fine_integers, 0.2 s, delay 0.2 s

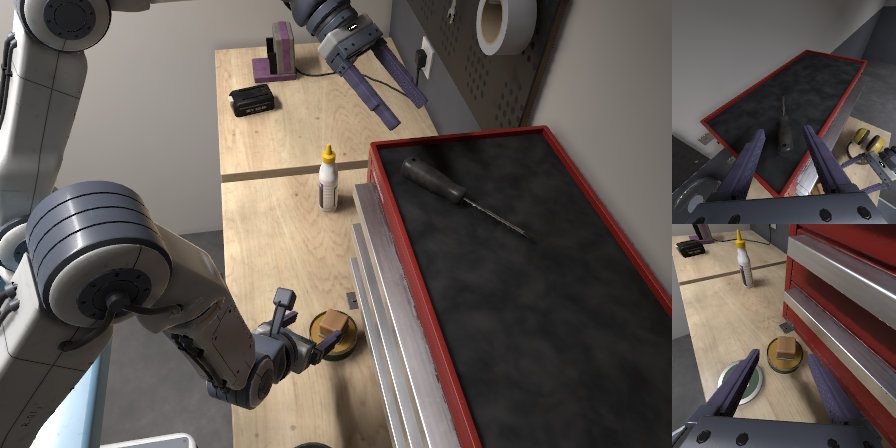R 669 69 134, 45 62 -64, 81 -59 0, 70. L 818 188 462, 55 -64 -54, -76 -65 0, 56. Camera 609 -410 900, 13 67 -73, 98 -17 2
66937,6911,13356,-22659,-11516,-10575,7041,81765,18771,46158,22326,-10233,12106,5592

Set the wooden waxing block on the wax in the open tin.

done
